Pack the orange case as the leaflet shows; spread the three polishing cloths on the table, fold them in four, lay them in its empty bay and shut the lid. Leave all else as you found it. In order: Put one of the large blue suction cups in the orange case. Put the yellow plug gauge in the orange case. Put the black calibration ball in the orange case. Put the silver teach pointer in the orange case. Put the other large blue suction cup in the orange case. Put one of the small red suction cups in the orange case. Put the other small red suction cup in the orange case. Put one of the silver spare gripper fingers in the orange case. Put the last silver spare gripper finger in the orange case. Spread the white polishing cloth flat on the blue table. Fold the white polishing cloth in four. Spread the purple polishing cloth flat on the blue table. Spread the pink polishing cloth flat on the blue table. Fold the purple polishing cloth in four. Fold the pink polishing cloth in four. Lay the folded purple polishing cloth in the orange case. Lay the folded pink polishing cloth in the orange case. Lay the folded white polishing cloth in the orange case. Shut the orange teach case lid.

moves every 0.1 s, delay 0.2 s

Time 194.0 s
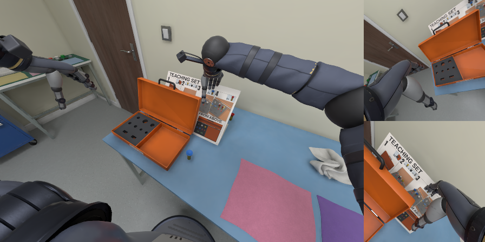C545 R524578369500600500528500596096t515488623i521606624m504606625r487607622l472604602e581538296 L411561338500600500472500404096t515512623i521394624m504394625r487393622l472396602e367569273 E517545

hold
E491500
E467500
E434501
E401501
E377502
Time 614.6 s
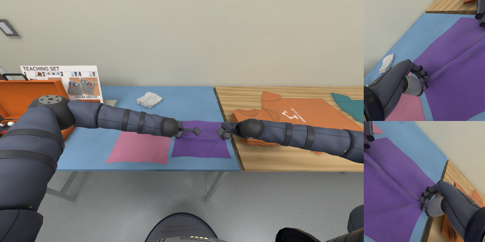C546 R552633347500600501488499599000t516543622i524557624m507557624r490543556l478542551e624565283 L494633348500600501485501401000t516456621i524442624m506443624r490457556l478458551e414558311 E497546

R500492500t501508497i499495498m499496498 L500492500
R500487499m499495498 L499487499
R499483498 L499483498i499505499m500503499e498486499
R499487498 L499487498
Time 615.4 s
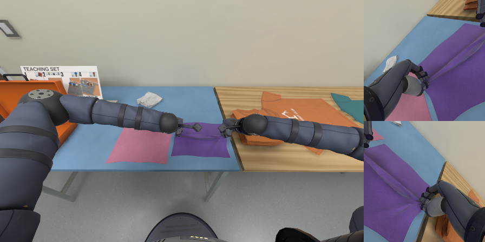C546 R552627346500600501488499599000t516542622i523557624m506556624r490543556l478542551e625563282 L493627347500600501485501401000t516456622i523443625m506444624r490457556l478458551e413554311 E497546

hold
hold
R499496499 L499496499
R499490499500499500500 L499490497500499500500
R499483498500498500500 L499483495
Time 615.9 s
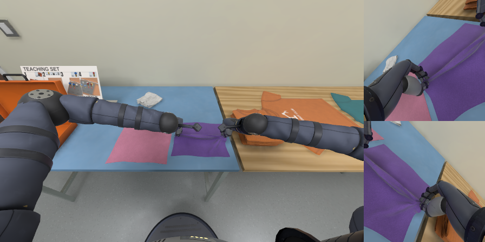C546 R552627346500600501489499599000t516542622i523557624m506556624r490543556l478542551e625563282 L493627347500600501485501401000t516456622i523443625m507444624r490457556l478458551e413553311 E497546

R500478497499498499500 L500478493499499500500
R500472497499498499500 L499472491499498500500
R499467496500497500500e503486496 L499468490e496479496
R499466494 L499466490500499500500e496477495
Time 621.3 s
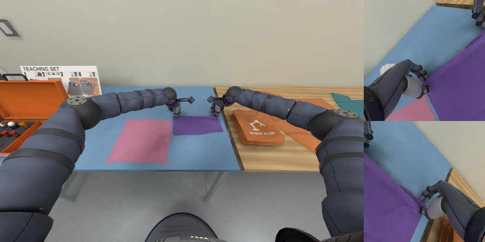C546 R549631389501600491484509598019t515530624i524564625m507564625r490540564l478540556e601566307 L490631387500600492489492401018t515470624i524437625m506437625r490460564l478461557e427561314 E497546

R500496512505500500500 L500496512505500500500l501500501
R499492512505500501500t500497500i500502500m500502500e497496503 L499493512505500500500t500502500i500498500m500498500
R500487508505500501500m500502500l501499501 L499487509505500500500
R497482504505500500500t500497500i500502500m500502500 L497482504505500500500t500502500i500498500m500498500
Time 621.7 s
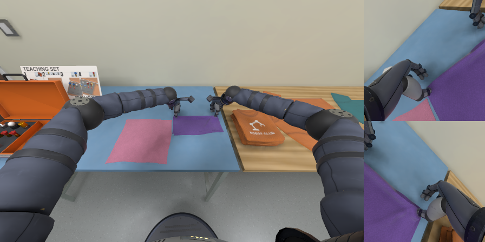C546 R548631394501600497484503599030t515525624i524570625m506569625r490540566l478540558e600566308 L489630391500600497489497401031t515476624i524430625m506430625r490460566l479461559e429562315 E497546

R484480491502501500500 L484479492e477483497
R469478479500502500500i500502500m500502500e500494500 L469479481500501500500t500502500i500498500e460480491
R460481473499502500500e493490505 L459481476e452482485
R457486472499502500500t500498500i500502500m500502500 L457486474498501499500t500502500i500498500m500499500e451488482
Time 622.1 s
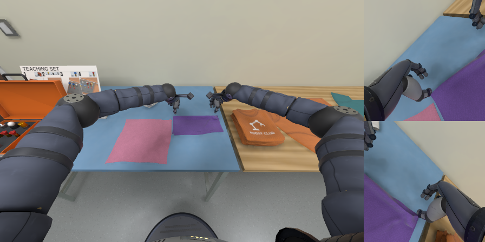C546 R545624395500600503484497599035t515522624i524572625m507571625r490540566l479539559e600563308 L487624393499600503488503401034t515478624i524429625m506428625r490460566l479461559e424558314 E497546

R457491471i500501500 L457492473498501500500e453491479
R458497471499501500500i500501500m500501500 L457496473t500502500m500498500e456493477
R458499471499501500500i500501500m500501500 L457499473499501500500e457495474
R457500470t500498500i500502500m500502500 L456501472t500502500i500499500m500498500
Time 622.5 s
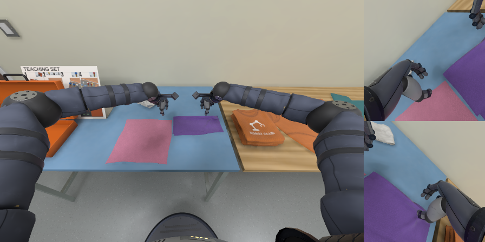C546 R528618383500600502487498599038t515520624i524573625m507574625r490540566l479539559e597561310 L470618382500600502487502401038t515479624i524426625m506427625r490460566l479461559e405552307 E497546

R456501470m500501500 L456502472
R456501471m500502500e471498513 L457501473t500502500i500498500m500498500
R457501471i500501500m500501500 L458501473499501500500m500499500
R458501472499501500500t501498500i500501500m500502500 L459501473t500502500i500498500m500499500
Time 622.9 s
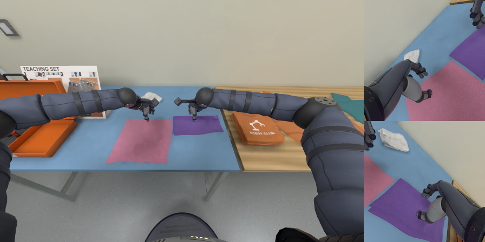C546 R510618371500600502488498599042t514519624i524575626m507575625r490540566l479539559e589561315 L451618370500600502486502401041t515481624i524426625m506425625r490460566l479461559e387551295 E497546

R462501474i500501500m500501500 L462501476e475499467
R468500478i500502500m500501500 L468501480i500498500m500498500
R477501484t500499500 L476500485
R484502488 L484501489m500499500
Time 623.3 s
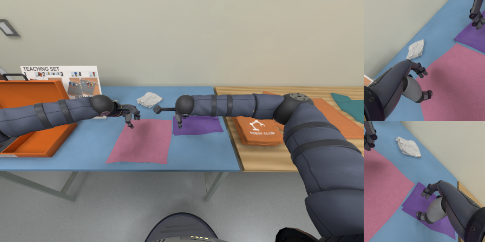C546 R493618359500600501489499599045t515517624i524576626m507577625r490540566l479539559e575561319 L434618359500600502485502401044t514483624i524423625m506424625r490460566l479461559e374552279 E497546

R492500494500500500500 L492500495
L498500498
hold
R500500500
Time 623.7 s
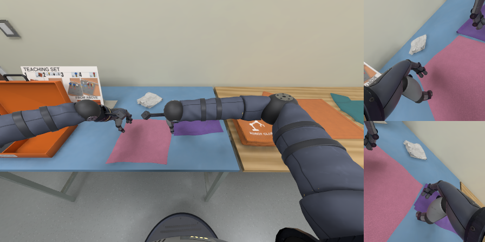C546 R485619353500600501489499599046t515516624i524578625m507577625r490540566l479539559e569562321 L426619354500600501485501401046t514483624i524422625m506422625r490460566l479461559e369553272 E497546

hold
hold
R493509495i500499500 L492509496t501499500
R485519490t500501500 L485518491
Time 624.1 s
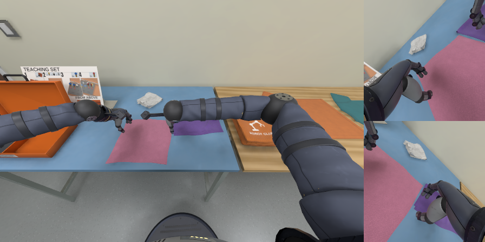C546 R485619353500600501489499599046t515516624i524578625m507577625r490540566l479539559e568562321 L426619354500600501485501401046t514483624i524422625m506422625r490460566l479461559e369553271 E497546

R481523487t500506500i499497500m500497500r500500499l500500499 L481523488t501495499i500502500m500503499r500500499
R482522488t500501500i500499500m500499500r499500500l500500501 L481523489t500499500m500502500r500499500
R490520493l500500501e490510500 L489521493t500496500m500502500r500500499
R497518497l500500501e495507500 L497518497t500502500m500500501r500500501
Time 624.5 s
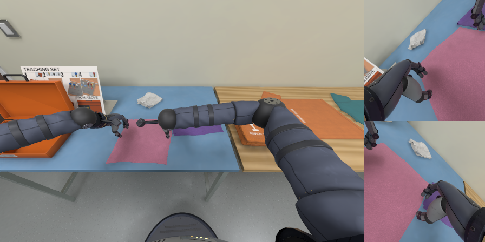C546 R479626349500600501489499599042t515519624i524576626m507576625r490540566l479539559e564567321 L420626351500600501485501401042t515481624i524423625m506424625r490460566l479461559e367555267 E497546

R501513500 L501512500t500502500e501502504
R501508500 L501508500
R500504500 L500504500
R500504500 L500504499
